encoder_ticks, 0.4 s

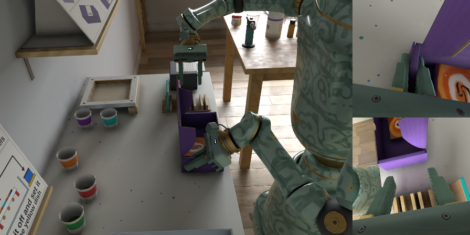R joints 82 54 -78 108 126 -68 -28, 482 -129 933, 1 67 -74, 100 0 2, 50. L joints 35 39 -60 126 20 -95 98, 499 160 832, 81 0 -59, 1 -100 1, 9. Torso joints 272. Base. Camera 509 770 1456, 3 -80 -60, -100 0 -4
2981,2667,1160,3273,3481,1278,1731,50,2449,2492,1368,3480,2278,966,3158,9,272,0,0,2048

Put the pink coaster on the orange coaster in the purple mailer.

2953,2681,1203,3060,3655,1125,1536,50,2447,2492,1365,3473,2268,972,3160,7,272,0,0,2048
